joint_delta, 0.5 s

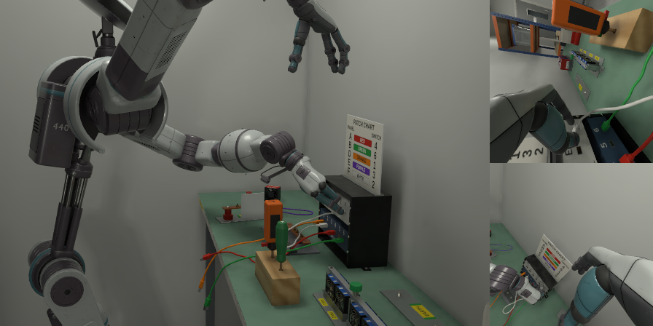R joints 19 122 22 123 108 -66 43, 501 -334 1456, 0 0 -100, 100 0 0, 119, tips 21 -14 152, 30 130 154, 6 130 155. L joints 73 15 -75 104 44 -46 -38, 633 -288 1052, 69 -27 -67, 34 94 -3, 8, tips 21 -37 153, 24 -76 155, 9 -55 81. Torso joints 544. Base. Camera -346 -1419 1470, 50 85 -19, 86 -51 2

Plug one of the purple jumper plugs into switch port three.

R499500500500500500500500 L490523549584392369642499t500499500i500499500m500501508 B500500500
